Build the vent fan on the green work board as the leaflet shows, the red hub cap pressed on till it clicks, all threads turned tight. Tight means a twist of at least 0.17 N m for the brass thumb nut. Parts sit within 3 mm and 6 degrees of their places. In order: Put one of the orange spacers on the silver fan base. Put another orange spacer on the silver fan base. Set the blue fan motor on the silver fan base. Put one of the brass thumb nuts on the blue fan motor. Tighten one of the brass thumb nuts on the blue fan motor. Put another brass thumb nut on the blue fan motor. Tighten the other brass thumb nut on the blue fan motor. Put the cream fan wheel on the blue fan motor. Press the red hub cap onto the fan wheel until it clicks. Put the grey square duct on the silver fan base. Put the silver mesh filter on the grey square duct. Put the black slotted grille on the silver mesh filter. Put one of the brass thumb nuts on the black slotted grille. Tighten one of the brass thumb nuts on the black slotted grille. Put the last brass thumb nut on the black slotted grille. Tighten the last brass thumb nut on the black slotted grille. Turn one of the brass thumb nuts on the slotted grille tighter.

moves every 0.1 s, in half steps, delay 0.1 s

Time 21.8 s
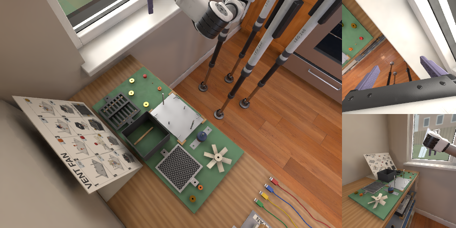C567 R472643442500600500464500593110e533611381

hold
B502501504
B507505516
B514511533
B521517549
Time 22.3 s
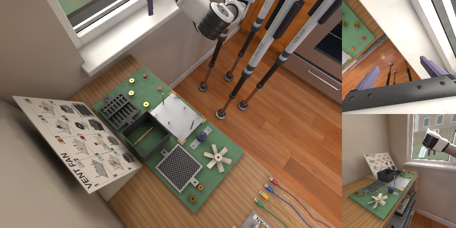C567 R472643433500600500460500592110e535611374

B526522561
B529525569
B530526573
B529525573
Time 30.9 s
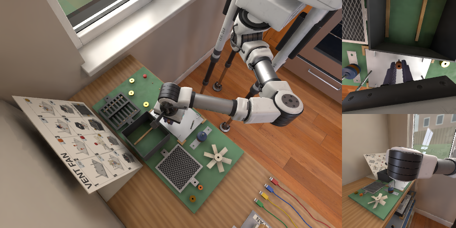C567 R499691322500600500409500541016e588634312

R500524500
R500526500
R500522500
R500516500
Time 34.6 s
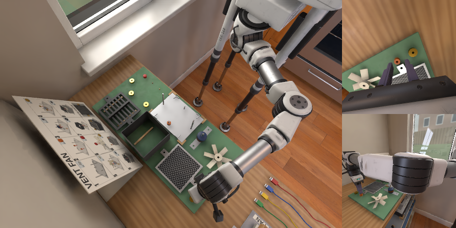C567 R530694255500600501414500448032e598637313

hold
hold
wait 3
R503508503
R506518505
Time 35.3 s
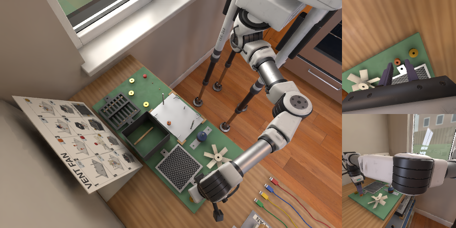C567 R530694255500600500414500448032e598637313

R506526505
R502526501
R500516500
hold
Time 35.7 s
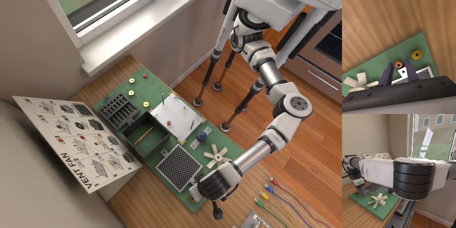C567 R531699255500600500414500448032e600640313

R500500500
R500500500500500500468
hold
hold
hold
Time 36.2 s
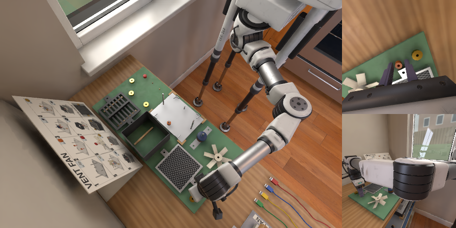C567 R531699255500600500414500448017e599640313

hold
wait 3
R500488500
R500472500
R500444500
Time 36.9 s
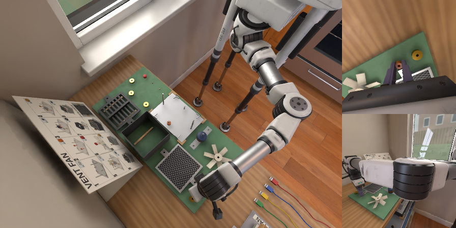C567 R531697255500600500414500448016e599638313

R501418502
R498394513
R495388533
R489412568
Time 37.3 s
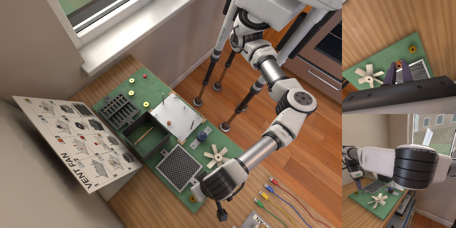C567 R530680257499600500414500448016e599629315

R484446601
R480476623
R480488631
R481496633502500499500
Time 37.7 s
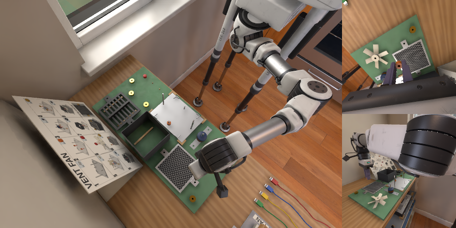C567 R527670277500600500414499448016e607623319

R478496631
R478496631
R478494631
R479496633
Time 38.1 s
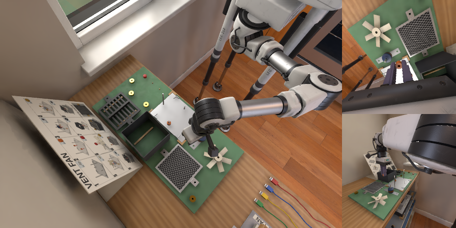C567 R523669303500600500414500448016e611619321

R476496632502500499500
R476500632
R478510625
R484546594
